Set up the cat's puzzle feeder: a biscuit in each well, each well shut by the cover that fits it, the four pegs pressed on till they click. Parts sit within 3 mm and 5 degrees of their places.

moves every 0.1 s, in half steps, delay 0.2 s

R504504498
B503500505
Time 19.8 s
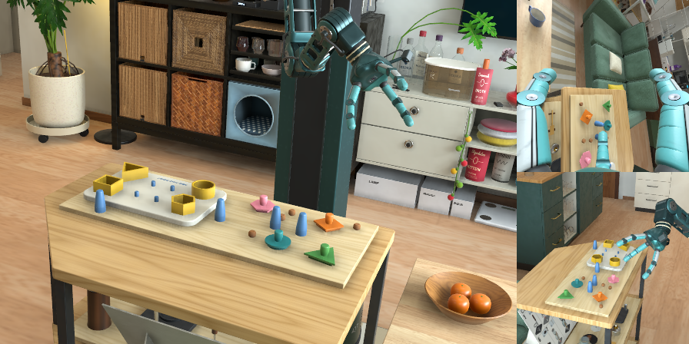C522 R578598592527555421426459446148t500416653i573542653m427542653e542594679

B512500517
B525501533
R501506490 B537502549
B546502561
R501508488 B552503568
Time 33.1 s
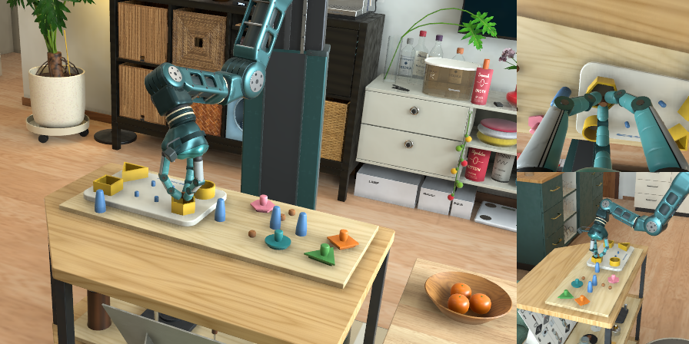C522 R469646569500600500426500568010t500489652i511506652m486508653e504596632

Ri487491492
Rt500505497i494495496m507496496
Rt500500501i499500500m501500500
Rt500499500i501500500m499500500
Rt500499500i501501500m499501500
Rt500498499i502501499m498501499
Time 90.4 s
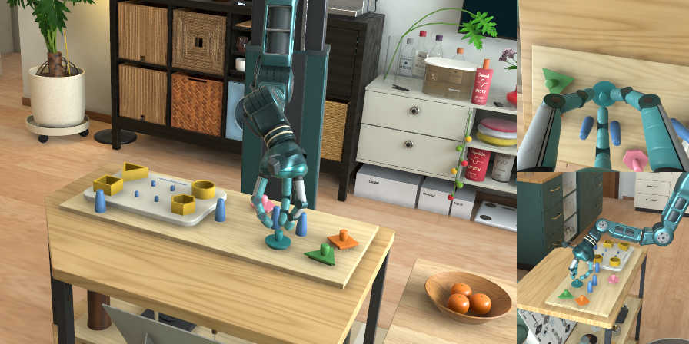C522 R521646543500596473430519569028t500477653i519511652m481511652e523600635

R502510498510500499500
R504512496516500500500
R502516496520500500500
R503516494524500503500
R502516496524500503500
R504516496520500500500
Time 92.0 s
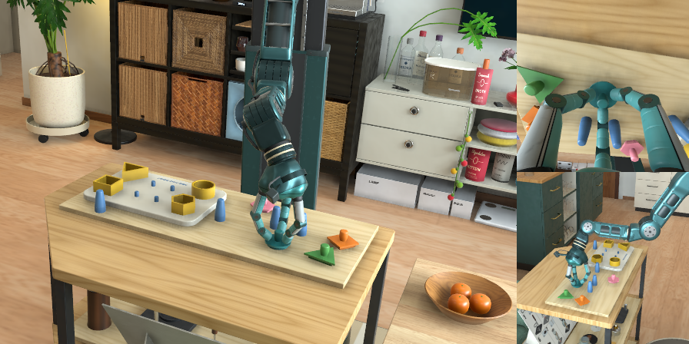C522 R521652543500600500430500571024t500480653i518510652m482510652e522594620

Rt500506500i496498500m504498500
Rt500506500i496498500m504498500
Rt500504498i495497498m505497498
Rt500512493i485492491m515491491
Rt500519488i476486483m524486483
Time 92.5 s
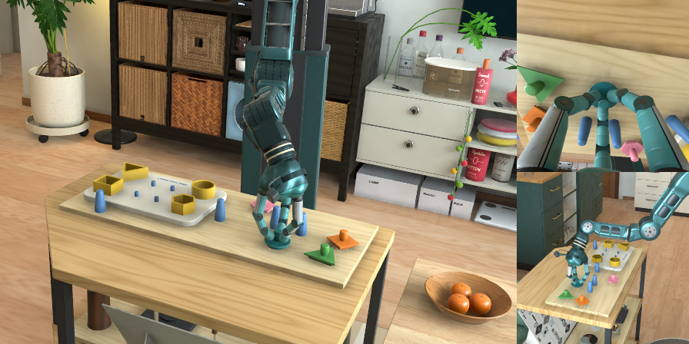C522 R521652543500600500430500571014t500487654i514508653m486508653e522594620

Rt500521487i474485481m526485481
Ri475486482
hold
hold
R502488500498502500500
R502470500494502499500
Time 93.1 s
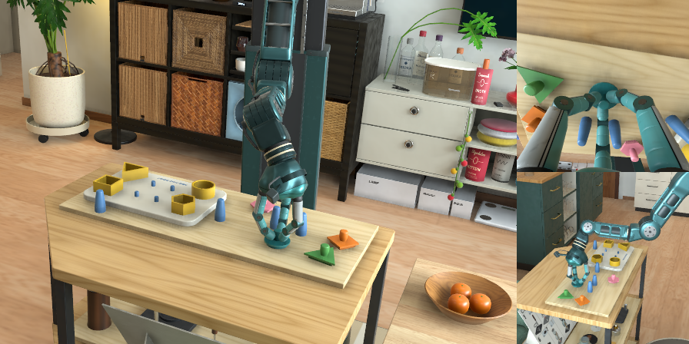C522 R521653543500600500430500571011t500488652i513507652m487507652e522594620

R497452506484502500500
R492440515476504499500
R483442530470506499500
R472452541464506500500
R458468554464506502500
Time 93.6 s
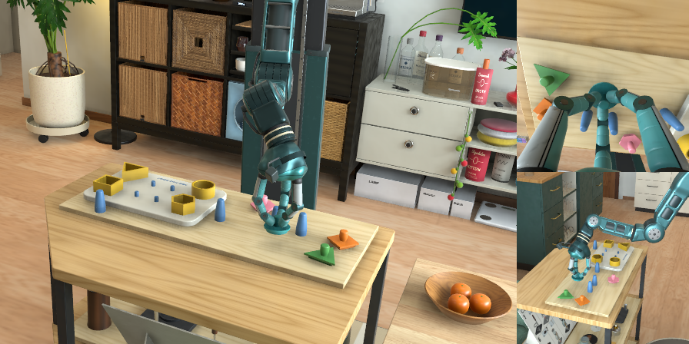C522 R520643544500599489431508572011t500488652i513507652m487507652e522597627

R449482565467508505500
R440494576479510506500
R433502579493512505500
R429504579506512505500
R432504577514512503500
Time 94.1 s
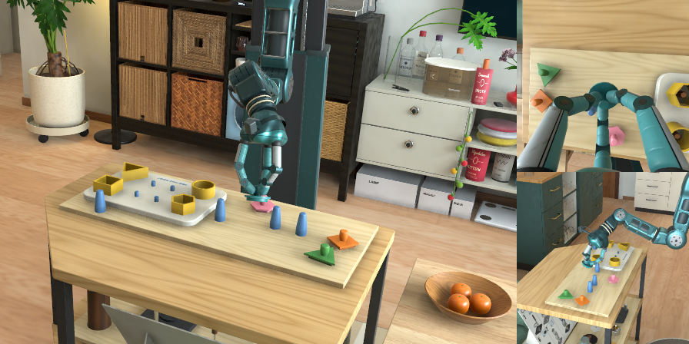C522 R508634559496592461435527571011t500488652i513507652m487507652e524604653

R436504572526512501500
R443504560534510498500
R446504553537508494500
R451508549537506492500
R455514544531506491500
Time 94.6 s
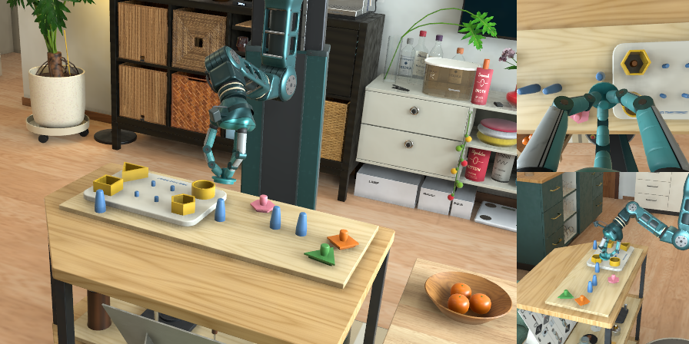C522 R490634579492597475442516580011t500488652i513507652m487507652e524604658

R462518538525504493500t500519489i475487483
R477522526517502496500i475487482m526486481
R491522511508502497500i475487482m526486481
R500516502504502498500i475487483m526486482
Ri475487483m526486482
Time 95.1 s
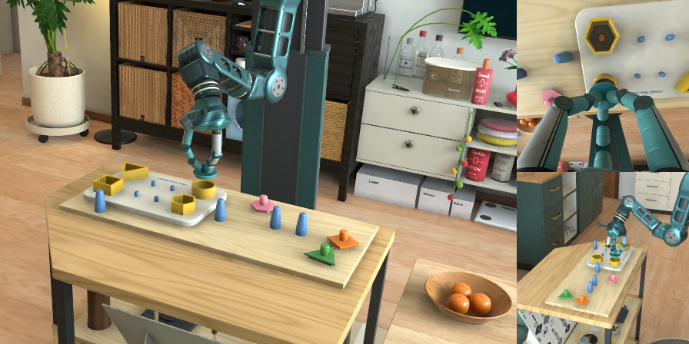C522 R479637591499600498446501584011t500488652i513507652m487507652e518603651

Ri475487483m526486482
Ri475487483m526486482
Ri475487483m526486482
Ri475487483m526486482
Ri475487483m526486482
Ri475487482m526486481
Ri475487482m526486481
Ri475487482m526486481
R504508496i475487482m526487481
R505516494i474487482m526487481
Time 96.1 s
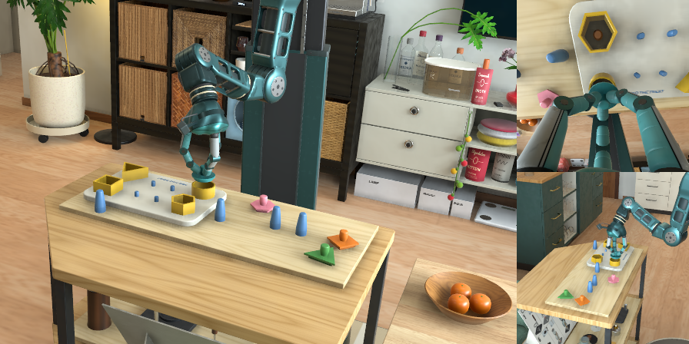C522 R478639591500600500447500585011t500488652i513507652m487507652e518603651

R505522494i474487483m526487482
R504520496i474488483m526487482
R504518498500500502500i474488482m526487481
R504516498i474488482m526487481
R504516498i475488483m526487482
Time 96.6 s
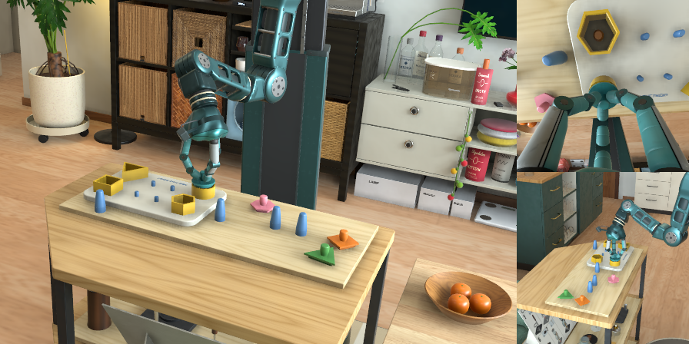C522 R479643590500600500447500585011t500488652i513507652m487507652e518604652

Ri475488483m526487482
Ri475488483m526487482
Ri474488483m526487482
Ri474488483m526487482
Rt500510495i486494492m514493492
Rt500499500i499500500m501500500
Ri501500500m499500500
Rt500499500i501501500m499501500
Rt500498500i501501500m499501500
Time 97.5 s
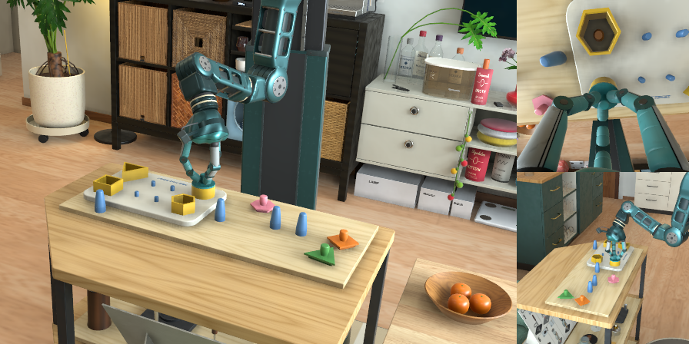C522 R479644590499600499447500585014t500487652i514508652m486508652e519604652

Rt500498500i502501500m498501500
Rt500491500i506504500m494503500
Rt500490500m493504500
Rt500490500i503502500m493504500
Rt500493500
